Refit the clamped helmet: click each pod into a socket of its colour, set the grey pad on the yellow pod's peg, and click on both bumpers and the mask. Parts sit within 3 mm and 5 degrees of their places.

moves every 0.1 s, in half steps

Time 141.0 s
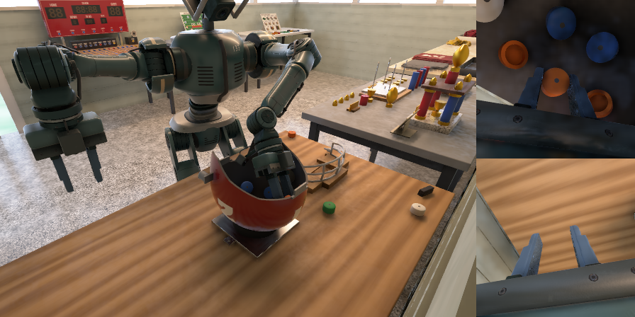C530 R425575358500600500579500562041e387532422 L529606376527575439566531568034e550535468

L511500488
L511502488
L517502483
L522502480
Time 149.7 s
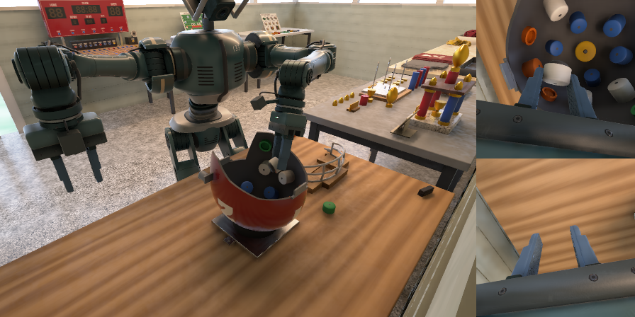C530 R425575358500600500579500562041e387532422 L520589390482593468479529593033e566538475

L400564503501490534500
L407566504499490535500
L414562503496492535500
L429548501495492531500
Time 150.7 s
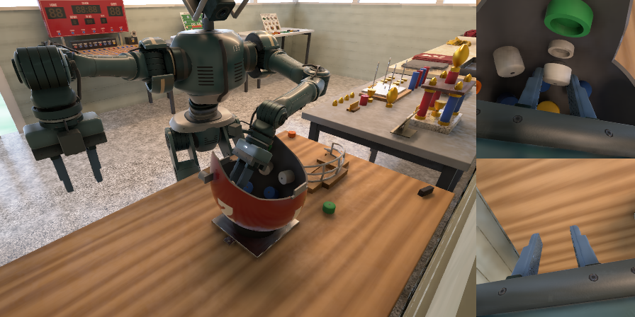C530 R425575358500600500579500562041e387532422 L495605390455581462461520590033e563556473

L496502496500502497500
L487506493501502496500
L484506493
L489502495
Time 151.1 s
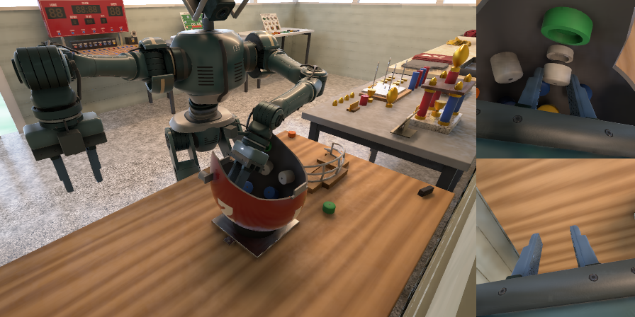C530 R425575358500600500579500562041e387532422 L493606389456582463463521590033e560556471

L491502494
L490502496
L487502496
L486502495
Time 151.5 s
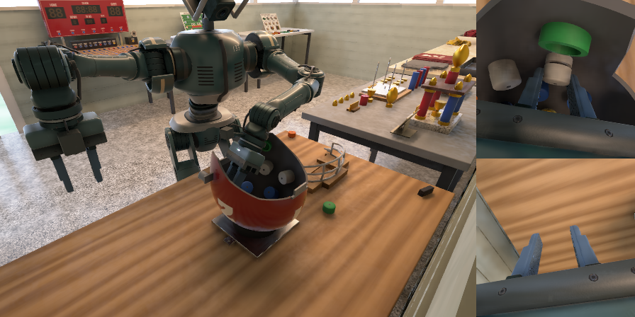C530 R425575358500600500579500562041e387532422 L490606388456582463463521590033e557556470

L484502493
L479502490500500500500
L473504488
R497504497500500500500 L469504486
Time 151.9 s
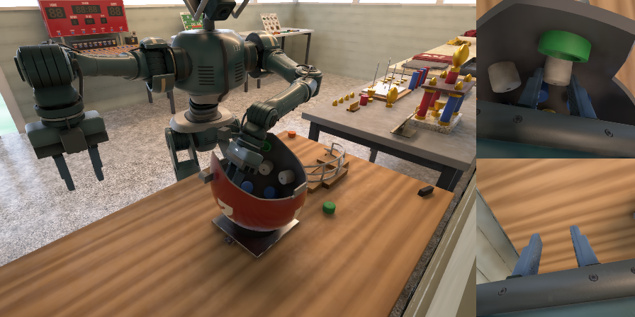C530 R426574358500600500578500562041e387532422 L490606388458583464462520590034e555556470

L469506486
hold
hold
L477504489
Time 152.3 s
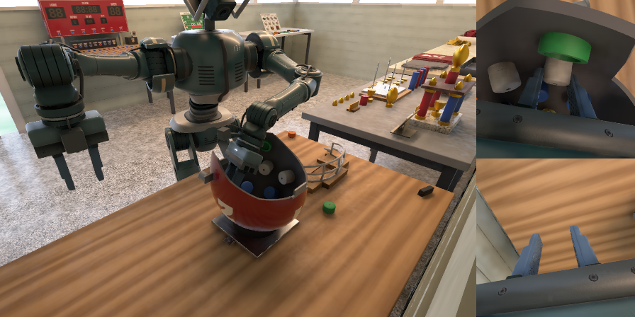C530 R426574358500600500578500562041e387532422 L490606388458583464462520590034e555556469

L484504493
L494502497
L501502501
R500500500 L501500501
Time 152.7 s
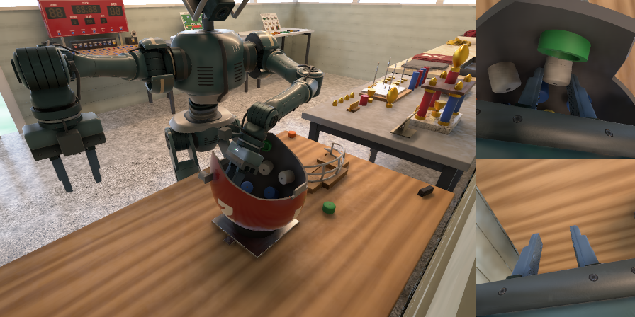C530 R425575358500600500579500562041e387532422 L490606388457582463462521590034e557556470

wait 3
L501498501500500500510
L499496501500500500506
hold
hold
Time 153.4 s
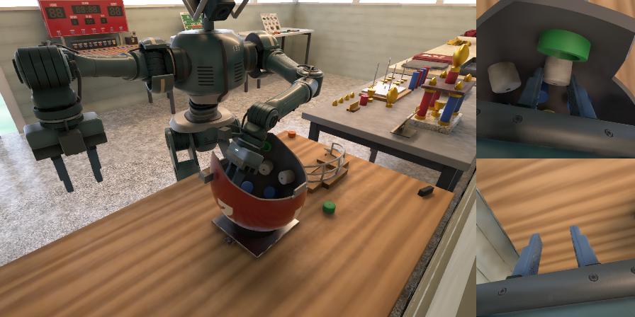C530 R425575358500600500579500562041e387532422 L490606388457582463463521590033e557556470

hold
hold
hold
hold
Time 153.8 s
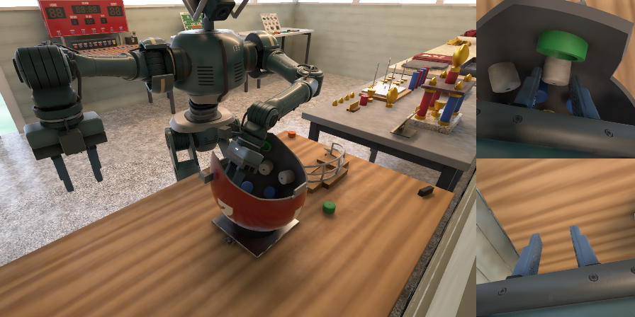C530 R425575358500600500579500562041e387532422 L490606388457582463462521590039e557556470

R510506518501496501514 L516498507
R525514541503490506500 L534494514
R541522567504484507500 L546484516504502496500
R551528585506480508500 L550472512510504490500
